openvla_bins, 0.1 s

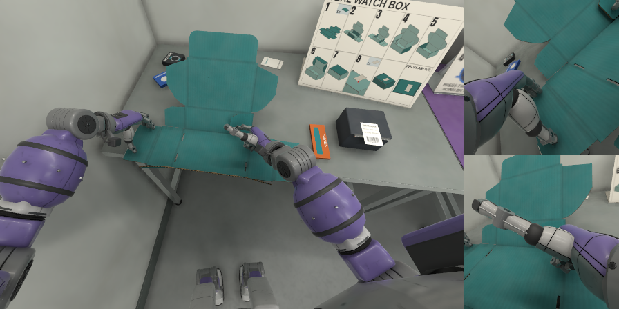R 12 -25 608, -70 27 66, 14 -86 49, 41, tips 123 19 41, 29 109 122, 5 40 64, -10 37 59. L -297 -57 635, 0 48 88, -34 83 -45, 86, tips 15 3 124, 21 -98 126, 4 -97 126, -12 -98 121. Base. Head -6 60. Camera 1389, 0 -50 -87

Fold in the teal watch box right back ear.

128 128 128 128 128 128 109 128 128 128 128 128 128 128 128 128 128 128 128 128 128 128 128 128 128 188 128 128 128 128 128 128 128 128 128 128 128 128 128 128 128 128 128
